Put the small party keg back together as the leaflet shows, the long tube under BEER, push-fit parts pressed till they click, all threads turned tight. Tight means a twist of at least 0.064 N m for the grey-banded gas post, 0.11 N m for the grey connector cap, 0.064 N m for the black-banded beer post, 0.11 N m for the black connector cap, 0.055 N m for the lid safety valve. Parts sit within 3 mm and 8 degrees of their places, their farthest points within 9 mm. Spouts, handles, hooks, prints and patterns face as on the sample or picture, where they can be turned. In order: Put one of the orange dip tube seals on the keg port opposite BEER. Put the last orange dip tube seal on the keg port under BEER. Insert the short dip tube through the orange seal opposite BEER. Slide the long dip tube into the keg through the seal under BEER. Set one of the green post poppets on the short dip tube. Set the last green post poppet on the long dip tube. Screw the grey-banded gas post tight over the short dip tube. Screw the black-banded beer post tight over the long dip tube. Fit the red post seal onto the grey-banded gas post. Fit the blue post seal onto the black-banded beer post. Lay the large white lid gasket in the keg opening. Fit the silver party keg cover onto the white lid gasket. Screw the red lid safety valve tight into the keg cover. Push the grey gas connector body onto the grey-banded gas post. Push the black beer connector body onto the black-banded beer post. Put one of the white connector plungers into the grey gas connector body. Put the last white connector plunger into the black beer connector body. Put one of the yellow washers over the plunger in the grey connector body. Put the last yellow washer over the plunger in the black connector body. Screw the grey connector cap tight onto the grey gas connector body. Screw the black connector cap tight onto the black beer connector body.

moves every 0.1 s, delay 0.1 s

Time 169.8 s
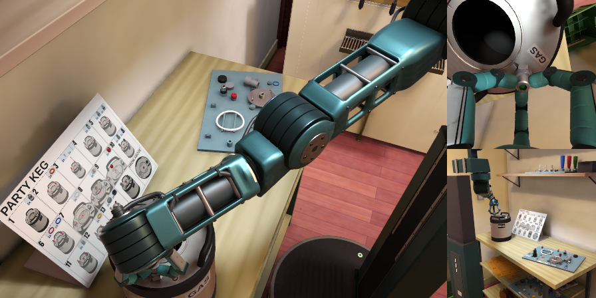C547 R468663329499600501524501403012t500485637i517510636m492505636e525597352

Rt500509494i492493494m507494494
Rt500502499i498498499m502499499
R503500498499498499500t500499500i501500500m499500500
Rt500498500i501501500m499501500
R502500499499494500500t500498500i502501500m498501500
R501500499499485500500t500498500i503502500m498501500
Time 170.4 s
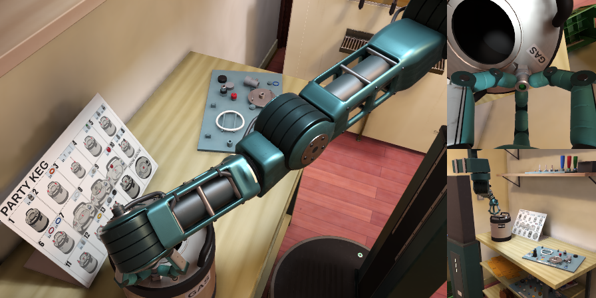C547 R469663329500600501526501403016t500483638i517510636m490506637e526601352

R501501499500477499500t500495499i504503500m493504500
R501500500500473499500t500495499i503501500m493504500
R501501500500471500500t500497499i500500501
R501501500500461500500t500500499i498499500m497502500
